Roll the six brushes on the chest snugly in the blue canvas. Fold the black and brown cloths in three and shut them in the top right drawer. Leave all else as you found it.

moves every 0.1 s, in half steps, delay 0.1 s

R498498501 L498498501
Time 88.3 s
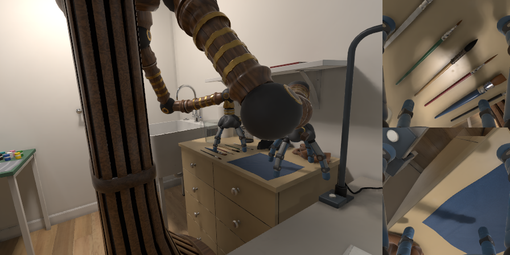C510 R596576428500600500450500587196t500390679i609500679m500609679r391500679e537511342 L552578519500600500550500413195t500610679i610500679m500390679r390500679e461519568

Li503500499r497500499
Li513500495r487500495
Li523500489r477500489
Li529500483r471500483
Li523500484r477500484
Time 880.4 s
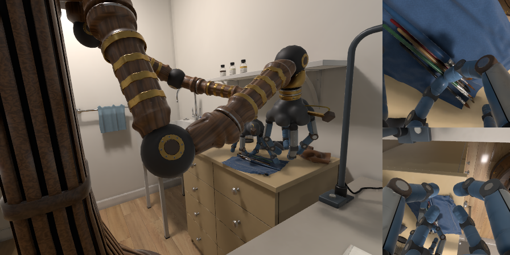C510 R578552404511597523404505528040t500470679i530500679m500530678r470500679e486527344 L567580470500600500417500444000t500509664i633500669m500491664r378500674e480480521

hold
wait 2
L496500499
L496502499
L496502499
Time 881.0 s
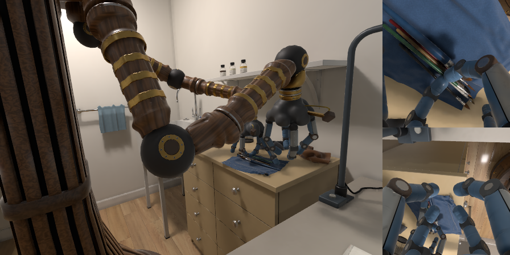C510 R578552404511597523404505528040t500470679i530500679m500530678r470500679e486527344 L567580470500600500417500444000t500509664i633500669m500491664r378500674e480481521

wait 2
Lt500497498m500505497r501500500
Lt500499499m500502499
Lt500501500m500499500r499500500
Lt500502500m500498500r499500500
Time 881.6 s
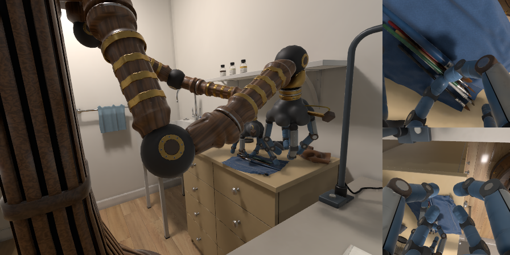C510 R578552404511597523404505528040t500470679i530500679m500530678r470500679e486527344 L567580470500600500417500444000t500510664i633500669m500491664r379500674e480481521

Lt500502500m500497500
Lt500506500i505500496m500494500r491500494
Lt500508499i507500495m500491499r484500490
Lr484500489
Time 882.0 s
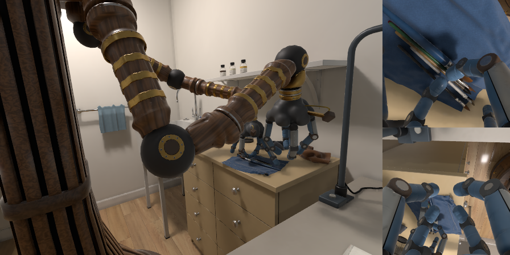C510 R578552404511597523404505528040t500470679i530500679m500530678r470500679e486527344 L567580470500600500417500444013t500517663i636500666m500484663r366500667e480481521

Li505500496m500496500r486500490
Li507500494r491500493
Li507500494r494500495
hold
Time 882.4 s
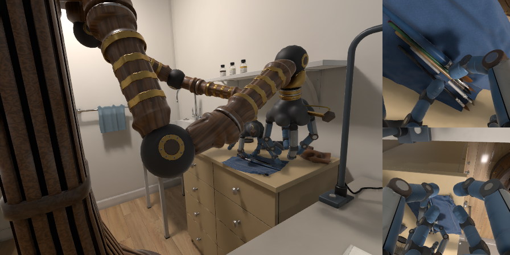C510 R578552404511597523404505528040t500470679i530500679m500530678r470500679e486527344 L567580470500600500417500444018t500519663i643500660m500481663r355500659e480481521

Li503500497
Lr497500497
hold
Li503500497
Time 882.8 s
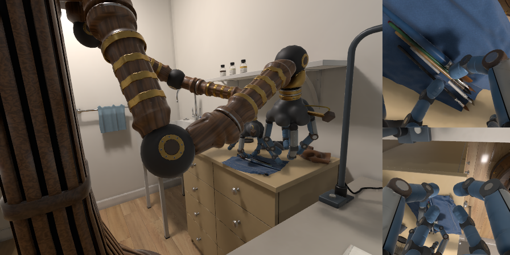C510 R578552404511597523404505528040t500470679i530500679m500530678r470500679e486527344 L567580470500600500417500444018t500519663i643500661m500481663r357500660e480481521

L495490503i505500496
L495482503e505490504
L497480503i503500497e508486502
L498482501
